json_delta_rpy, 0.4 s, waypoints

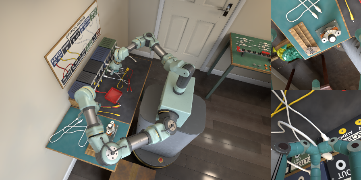R 548 -223 118, 29 0 -96, 85 45 26, 0, tips 0 -1 131, 9 7 132, -7 3 131. L 458 282 310, 0 0 -100, 0 -100 0, 142, tips 0 82 147, 71 -41 147, -71 -41 147. Base. Camera 152 599 1190, 12 -55 -83, -95 -29 5

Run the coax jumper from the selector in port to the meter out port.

{"right": {"position": {"x": 32.9, "y": 0.1, "z": -13.2}, "rotation": {"roll": 0.3, "pitch": -0.2, "yaw": -1.1}, "thumb": {"thumb_x": 0.0, "thumb_y": 10.1, "thumb_z": -8.1}, "index": {"index_x": -14.1, "index_y": -10.0, "index_z": -12.1}, "middle": {"middle_x": 13.0, "middle_y": -6.9, "middle_z": -11.1}}, "left": {"position": {"x": 0.3, "y": -0.1, "z": -0.2}}}
